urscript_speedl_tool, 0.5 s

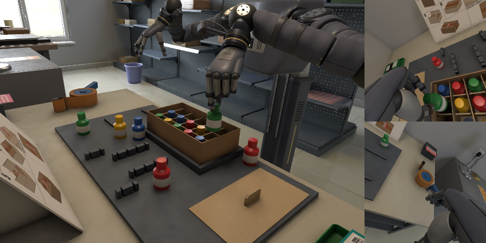R -127 195 1141, 0 100 0, -91 0 -41, 96, tips 15 -12 123, 21 106 124, 4 106 125, -13 107 122, -28 104 102. L 89 219 602, 0 100 -1, 49 0 87, 9, tips 15 -29 124, 16 -62 125, 7 -45 62, -10 -43 56, -22 -41 51. Base. Camera 386, 1 41 91, 100 -3 0

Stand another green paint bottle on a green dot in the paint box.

speedl(in_tool([0.000, 0.000, 0.000, 0.00, 0.00, 0.00]), a=5) # right
rq_move(0) # right
set_thumb([0.000, 0.000, 0.000]) # right
set_index([0.000, 0.000, 0.000]) # right
set_middle([0.000, 0.000, 0.000]) # right
set_ring([0.000, 0.000, 0.000]) # right
set_little([0.000, 0.000, 0.000]) # right
speedl(in_tool([-0.002, -0.001, 0.078, 0.00, 0.00, 0.00]), a=5) # left
rq_move(255) # left
set_thumb([0.002, -0.002, -0.001]) # left
set_index([0.000, 0.000, 0.000]) # left
set_middle([0.000, 0.000, 0.000]) # left
set_ring([0.000, 0.000, 0.000]) # left
set_little([0.000, 0.000, 0.000]) # left
set_base([0.000, 0.000, 0.000])
